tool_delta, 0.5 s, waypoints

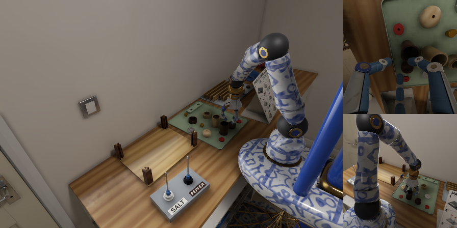R 308 697 936, 0 100 0, -18 0 98, 42, tips 0 -29 146, 25 14 147, -25 15 147. Base. Camera 812, -3 56 83, 100 6 0

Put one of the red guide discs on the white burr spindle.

R408582533500499500499t500500500i500500500m499500500 B500500500
